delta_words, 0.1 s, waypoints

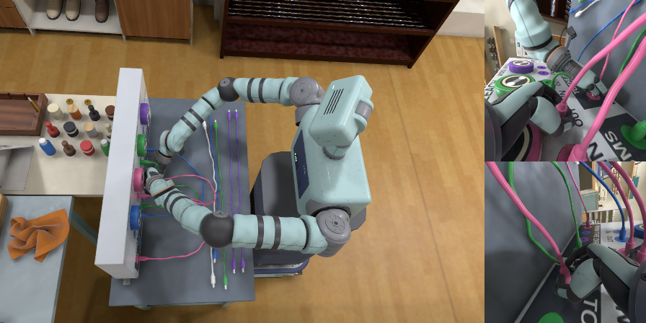R -201 1335 531, -58 82 -2, 4 0 -100, 4, tips 15 27 90, 17 48 92, 5 38 52. L -206 1228 483, -57 82 -2, 4 0 -100, 0, tips 17 -34 91, 16 -41 91, 5 -38 52. Base. Camera 1382, 11 90 43, 99 -12 0

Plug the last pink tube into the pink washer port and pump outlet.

R right 2 cw 1 close 1t499498500i498504499m500499507 L left 2 tipaway 0t499489494i502509493m500500501 B500500500
